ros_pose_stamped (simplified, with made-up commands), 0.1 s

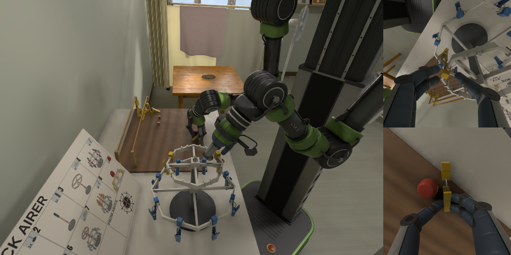R 325 -332 27, -2 1 -100, -12 99 1, 7, tips 0 -13 145, 12 12 146, -12 11 147. L 505 -41 238, -10 -35 -93, 99 2 -12, 27, tips 0 23 146, 12 -22 146, -12 -21 146. Base. Camera 869 262 662, -53 -61 -58, -77 64 3
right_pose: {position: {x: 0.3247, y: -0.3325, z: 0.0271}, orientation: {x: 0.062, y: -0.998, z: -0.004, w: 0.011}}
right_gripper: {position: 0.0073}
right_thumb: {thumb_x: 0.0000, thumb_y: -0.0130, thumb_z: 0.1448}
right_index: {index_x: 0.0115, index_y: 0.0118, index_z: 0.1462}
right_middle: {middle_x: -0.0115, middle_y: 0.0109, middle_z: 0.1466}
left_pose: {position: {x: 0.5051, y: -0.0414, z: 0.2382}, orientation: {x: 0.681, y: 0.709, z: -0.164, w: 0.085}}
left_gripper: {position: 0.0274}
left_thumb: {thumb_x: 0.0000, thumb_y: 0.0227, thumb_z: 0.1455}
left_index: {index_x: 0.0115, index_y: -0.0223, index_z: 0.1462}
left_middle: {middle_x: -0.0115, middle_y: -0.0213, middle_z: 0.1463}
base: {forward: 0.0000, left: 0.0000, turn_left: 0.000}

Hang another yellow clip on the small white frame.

right_pose: {position: {x: 0.3247, y: -0.3323, z: 0.0416}, orientation: {x: 0.063, y: -0.998, z: -0.004, w: 0.011}}
right_gripper: {position: 0.0000}
right_thumb: {thumb_x: 0.0000, thumb_y: -0.0060, thumb_z: 0.1420}
right_index: {index_x: 0.0115, index_y: 0.0062, index_z: 0.1439}
right_middle: {middle_x: -0.0115, middle_y: 0.0035, middle_z: 0.1437}
left_pose: {position: {x: 0.5061, y: -0.0382, z: 0.2554}, orientation: {x: 0.669, y: 0.719, z: -0.165, w: 0.088}}
left_gripper: {position: 0.0282}
left_index: {index_x: 0.0115, index_y: -0.0224, index_z: 0.1461}
left_middle: {middle_x: -0.0115, middle_y: -0.0217, middle_z: 0.1463}
